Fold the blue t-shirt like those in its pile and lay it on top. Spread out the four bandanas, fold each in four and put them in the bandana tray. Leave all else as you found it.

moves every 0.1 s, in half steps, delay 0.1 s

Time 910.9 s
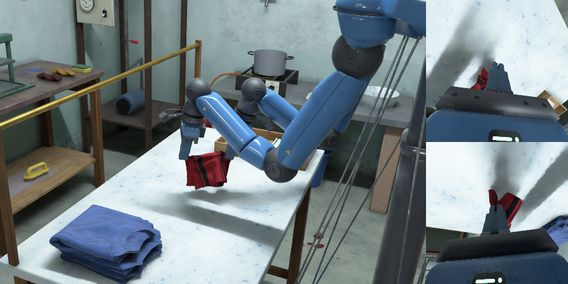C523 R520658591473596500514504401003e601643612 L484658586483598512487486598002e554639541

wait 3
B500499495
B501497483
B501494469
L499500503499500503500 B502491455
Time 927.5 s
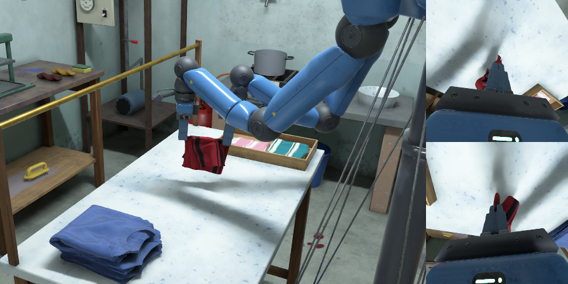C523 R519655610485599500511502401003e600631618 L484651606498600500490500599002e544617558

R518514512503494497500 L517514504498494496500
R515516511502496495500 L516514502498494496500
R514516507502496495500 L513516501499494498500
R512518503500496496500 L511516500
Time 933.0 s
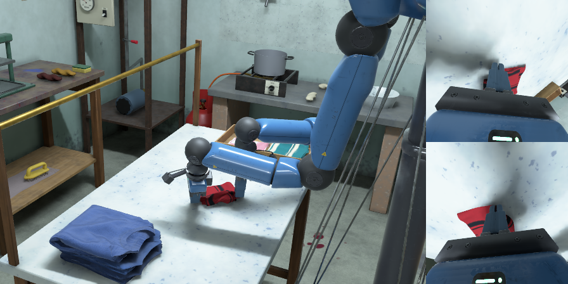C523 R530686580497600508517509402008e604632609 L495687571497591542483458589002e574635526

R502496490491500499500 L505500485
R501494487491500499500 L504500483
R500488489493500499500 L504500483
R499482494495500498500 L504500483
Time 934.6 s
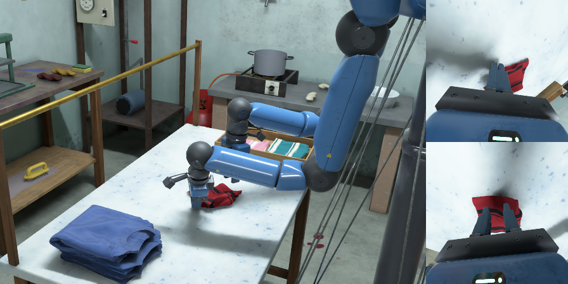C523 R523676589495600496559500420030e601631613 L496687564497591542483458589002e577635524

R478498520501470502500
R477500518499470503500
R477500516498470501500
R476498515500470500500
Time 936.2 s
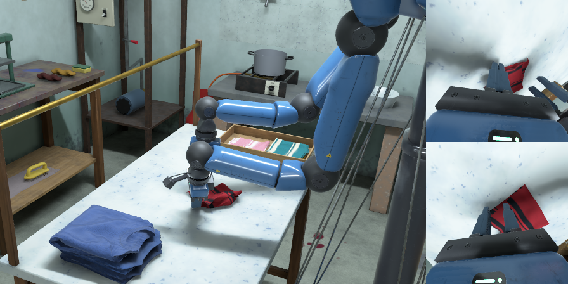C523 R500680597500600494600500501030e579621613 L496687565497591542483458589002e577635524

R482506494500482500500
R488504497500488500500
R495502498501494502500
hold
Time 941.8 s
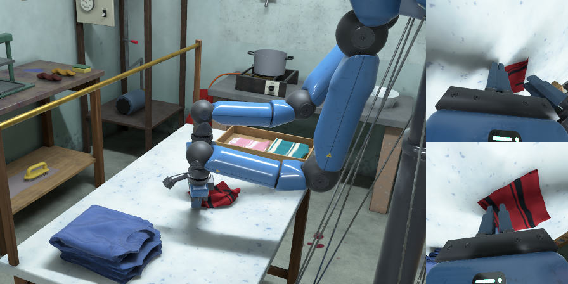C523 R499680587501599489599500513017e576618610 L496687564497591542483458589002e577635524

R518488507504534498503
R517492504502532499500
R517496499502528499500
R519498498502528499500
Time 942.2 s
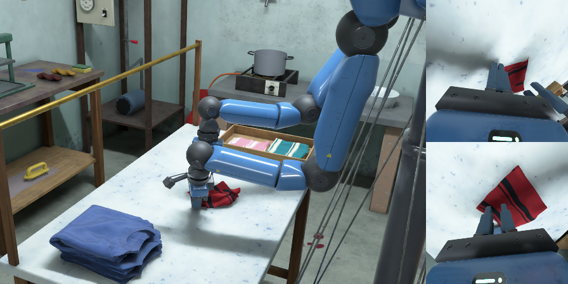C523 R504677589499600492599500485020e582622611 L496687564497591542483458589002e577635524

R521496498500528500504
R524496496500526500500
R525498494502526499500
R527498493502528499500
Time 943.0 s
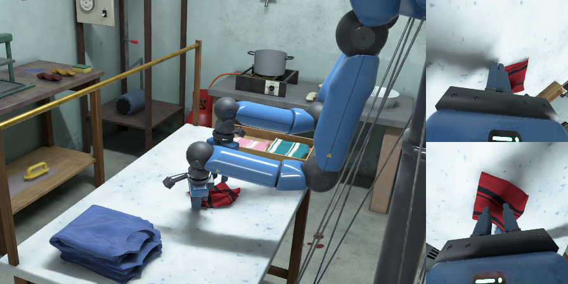C523 R514676586496600494585500447028e592627611 L496687564497591542483458589002e577635524

R525500492501528497503
R525500492500528500500
R523502492500526500500
R523506492500526500500
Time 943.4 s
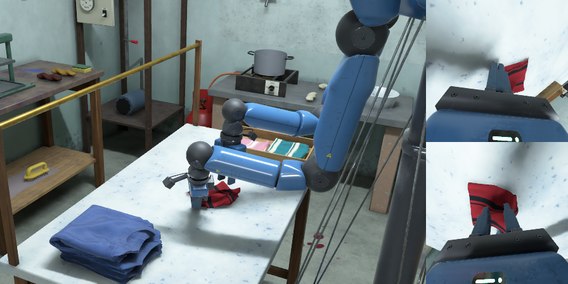C523 R520676584495600495572500430031e597630611 L496687564497591542483458589002e577635524

R522506491500526500503
R520508491500524500500
R515508494500522500500
R511506495500516500500
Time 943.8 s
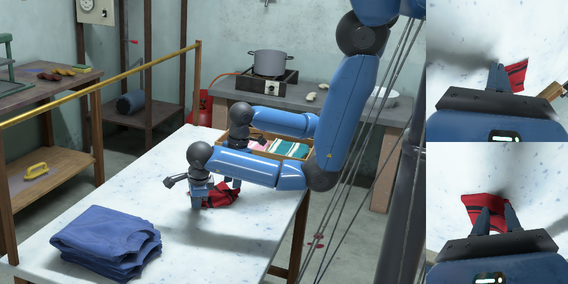C523 R524678583494600496557500418034e602631611 L496687564497591542483458589002e577635524

R509504496500510500500
hold
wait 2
R499500498
R500502496500500500497
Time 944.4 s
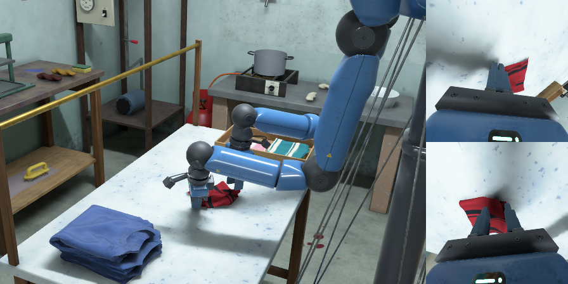C523 R526679582494600497551500414034e603632612 L496687564497591542483458589002e577635524

R502504495
R501504493
R501506491501498497495
R502506490501498497496
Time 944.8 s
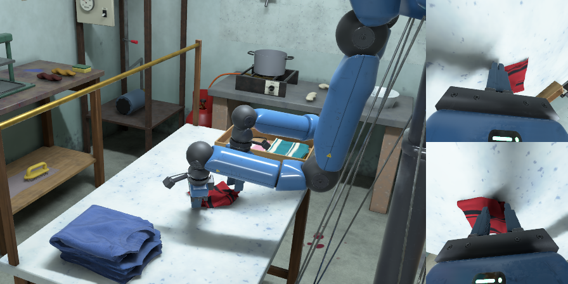C523 R526679581494600497551500414031e603632611 L496687564497591542483458589002e577635524

R502506490
R501506493
R502504495
R502502495
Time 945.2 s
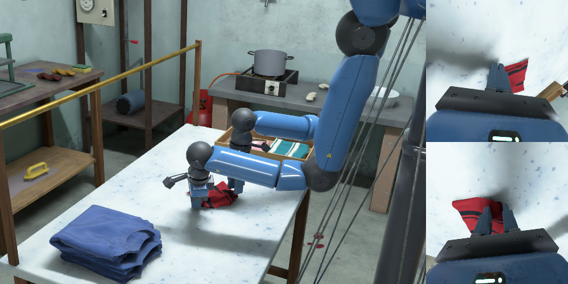C523 R526681579495600497552500414027e603631610 L496687564497591542483458589002e577635524

hold
hold
R500500500500498500497
hold
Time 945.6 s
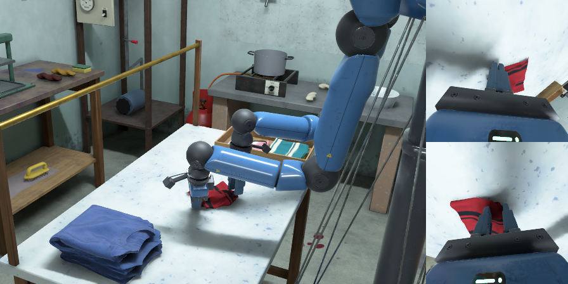C523 R526681578495600497552500415027e603631610 L496687564497591542483458589002e577635524

hold
R500500500500500500509
hold
hold
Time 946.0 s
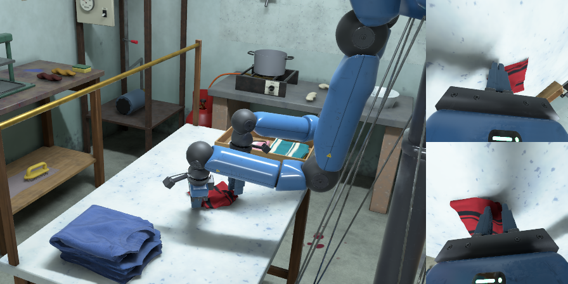C523 R526681578495600497553500415024e603631610 L496687564497591542483458589002e577635524

hold
R503500501500500500505
R504502500500500500507
R503504501
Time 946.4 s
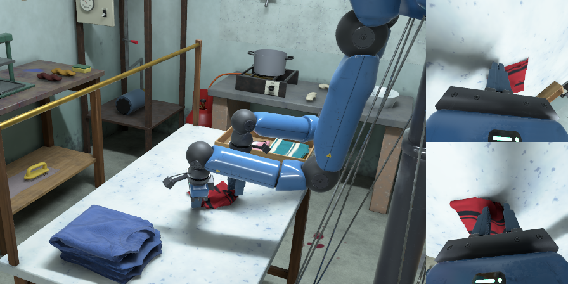C523 R526682578495600497553500415031e603631610 L496687564497591542483458589002e577635524

R500506500
R500510500
R500510500
R502508499
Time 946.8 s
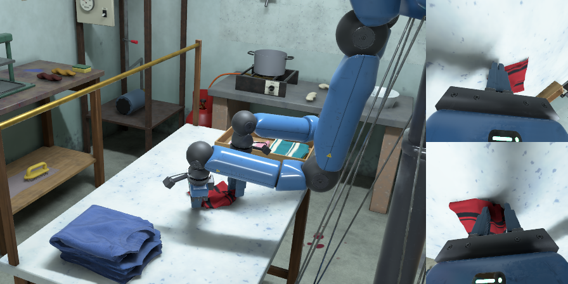C523 R526683578495600497553500415033e603631610 L496687564497591542483458589002e577635524

R502506499
R500504500
hold
R500500500
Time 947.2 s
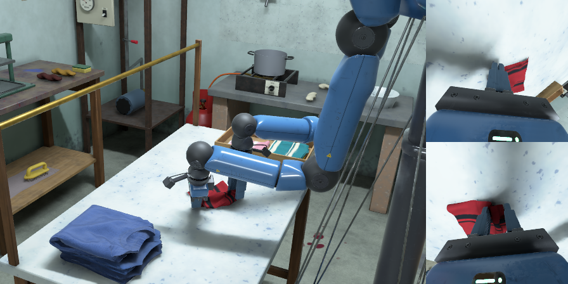C523 R527685578495600497553500415033e603631610 L496687564497591542483458589002e577635524

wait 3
R500500500500500500496
hold
R500498500500500500496
hold
R500500500
hold
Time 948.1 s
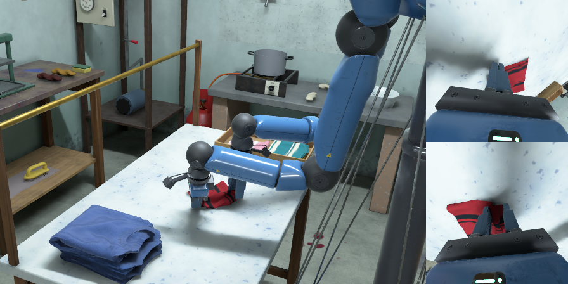C523 R527685578495600497553500415029e603631610 L496687564497591542483458589002e577635524

R500500500500500500496
hold
hold
hold
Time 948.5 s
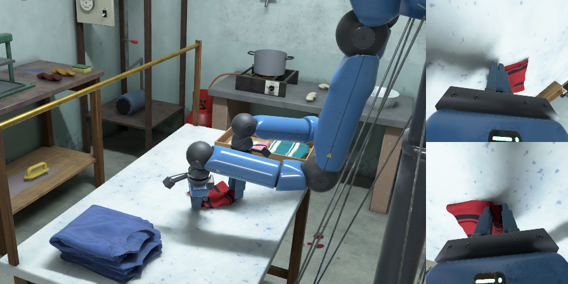C523 R527685578495600497553500415025e603631610 L496687564497591542483458589002e577635524

R500500500500500500496
hold
hold
hold
R500498500500500500496
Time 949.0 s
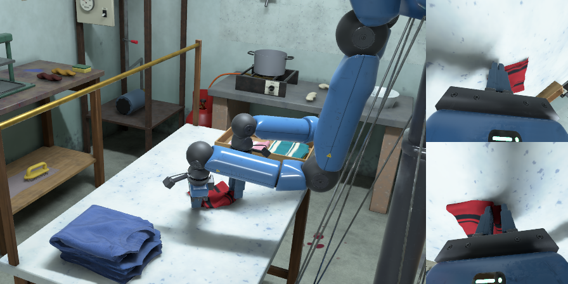C523 R527685578495600497553500415021e603631610 L496687564497591542483458589002e577635524

hold
hold
hold
R503500501500500500496
hold
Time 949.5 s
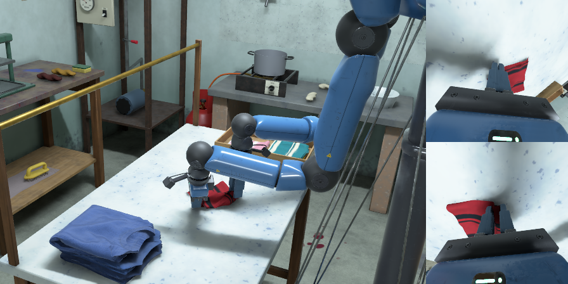C523 R526685578495600497553500415017e603631610 L496687564497591542483458589002e577635524

R500500500
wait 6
R500500500500500500497
hold
hold
hold
R500498500500500500497
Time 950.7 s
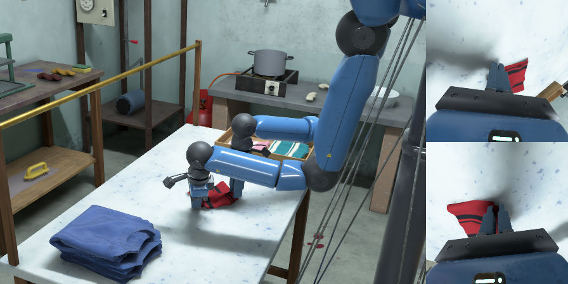C523 R527685578495600497553500415012e603631610 L496687564497591542483458589002e577635524

hold
R500500500500500500497
hold
R502500499500500500497
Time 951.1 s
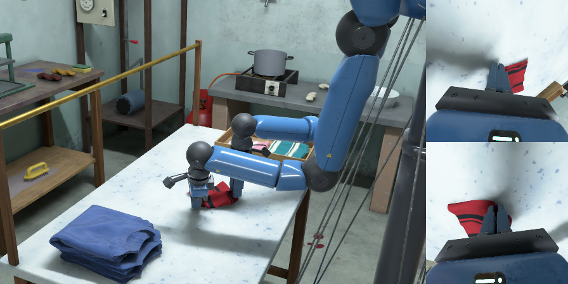C523 R526685578495600497553500415009e603631610 L496687564497591542483458589002e577635524

hold
hold
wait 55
R501498502500502500500 L500496500500498500500
R501496502500504500500 L500492500497496499500
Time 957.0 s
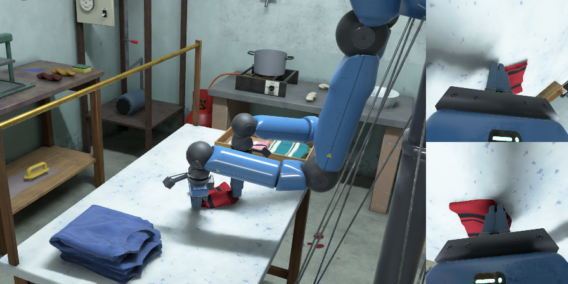C523 R527685578495600497553500415004e603631610 L496687564497591542483458589002e577635524

R501492502500504500500 L498490501495494498500
R502490504502506499500 L498486501493492499500
R502488504503508501500 L498482501489490500500
R502486504503508501500 L497480503488490498500
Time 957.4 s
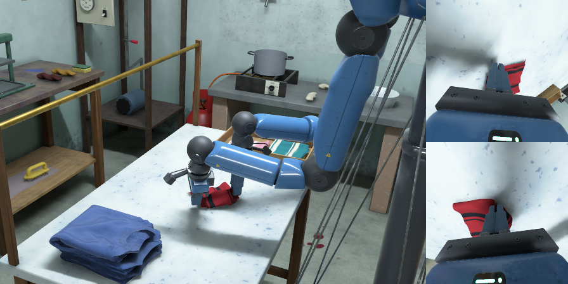C523 R527683579495600498549501413004e603631610 L496684565495593537477463590002e576635524

R505486507503506501500 L496480506488490498500
R503484507503506501500 L496480506487490499500
R502484510504508500500 L497480508486492497500
R500482511504508500500 L495480509486492497500
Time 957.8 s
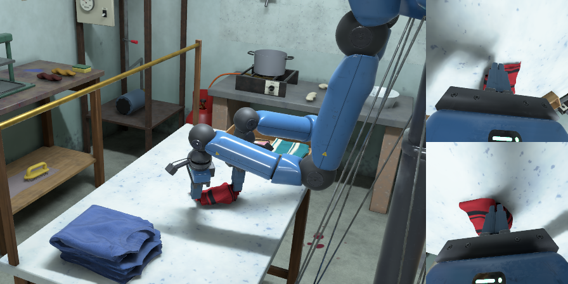C523 R527680580494600500544503410004e604632611 L496680566494596528470472591002e575635526

R500482511506508499500 L495478513484492498500
R501484513506508499500 L496478517484494498500
R498484512507506501500 L495482515486496497500
R498486512507504501500 L497486514488496497500
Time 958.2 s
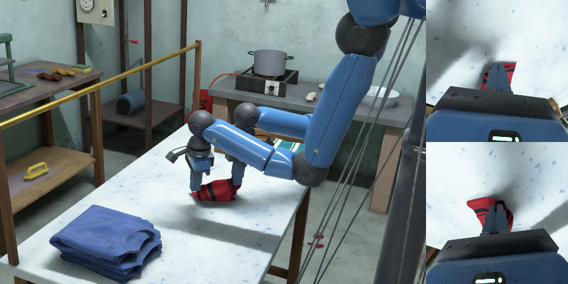C523 R527676582493600505539507408004e603631610 L495675569495599516465483592002e570634529

R499488509504504500500 L497488512491496499500
R501492506 L499490507493498499500
R502496504502502499500 L500494504
hold
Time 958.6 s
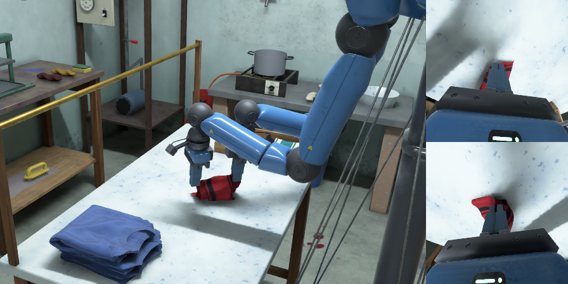C523 R526674584493599508536510407004e603631610 L494673572496599510463489592002e567633532

R500500500
hold
R500498500
R501494502 L499494503498500501500
R502486504497500499500 L500486504
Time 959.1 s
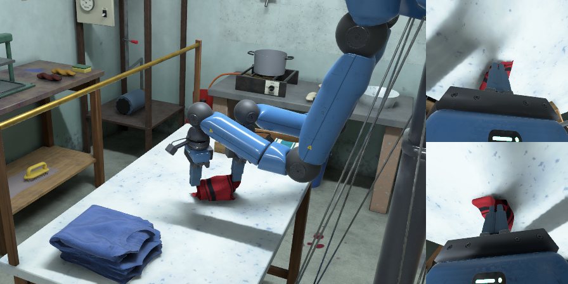C523 R526674584493599508536510407004e603631610 L494673572496599510463490592002e567633532

R501480506496502500500 L499478509496502502500
R502474510495504498500 L499472513494504502500
R501470513493506499500 L496468517494506501500
R499468513493506499500 L495466519496506500500
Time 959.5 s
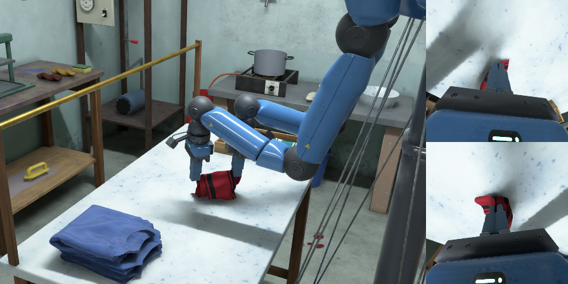C523 R526669586493600505535507407004e602631611 L494669574495600507465492593002e565632534

R498470516493506499500 L494468522496506502500
R496472517494506501500 L493470525496506502500
R495474519494506502500 L492474527498506501500
R496476521495508504500 L491476530501508502500
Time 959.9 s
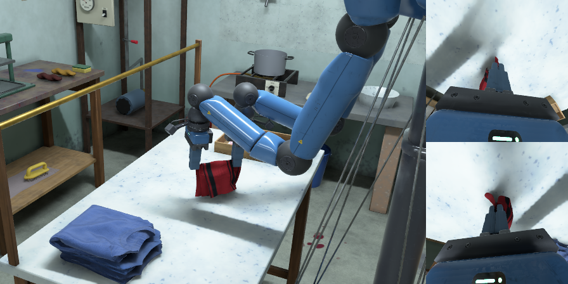C523 R526662589493600499530502405004e601631613 L493661579495600504470495595002e559630539

R493478525496508506500 L490478533501508502500
R491480525496508506500 L489478535499508503500
R489482526496508506500 L486482534500508504500
R489486524498508505500 L484486535501510502500
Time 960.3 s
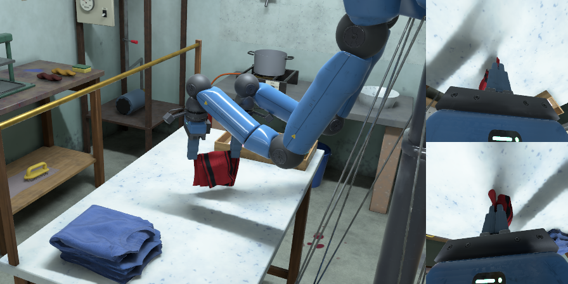C523 R524658594489599497524500403004e602631614 L491657586494600505475494597002e556628542

R486490523500510504500 L483490536501510502500
R483494522499510503500 L480494535500508500500
R481498521500510500500 L477496532497508499500
R478500520501510497500 L476498530496510495500
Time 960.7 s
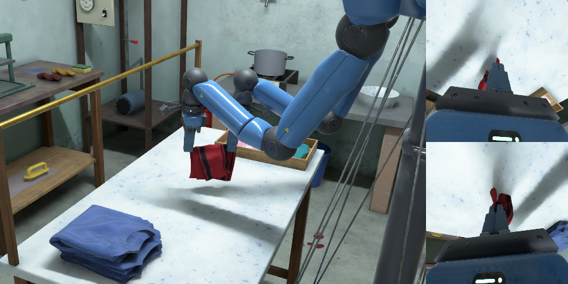C523 R521655600485599496518499402004e601631616 L487654594494600505482494598002e552625547

R479500518501508497500 L477500527495510493500
R482500514501508497500 L479500522495508493500
R487498510501506497500 L484498518496506495500
R492498506501504497500 L489498511497504497500
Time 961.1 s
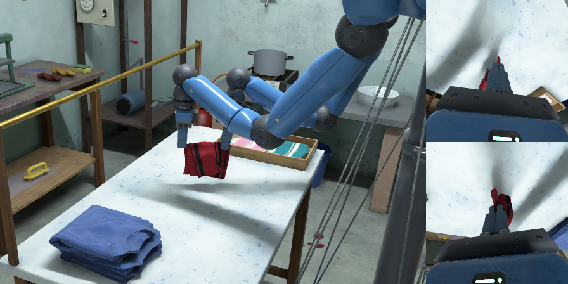C523 R516656604487599498511499401004e596630616 L482655600499600502489498599002e544619553

R496500502 L495498504
hold
R500498500
hold
